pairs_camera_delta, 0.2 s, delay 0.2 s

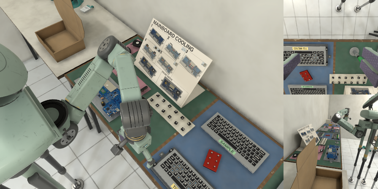R -17 194 741, 0 59 81, -65 -62 45, 120. Base. Camera 974, 0 -59 -81

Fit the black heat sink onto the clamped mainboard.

position x=-4 y=-16 z=+21 rotation rx=+0.0 ry=-2.3 rz=-3.2 grip=-40 | base forward=+0 left=+0 turn_left=+0.0
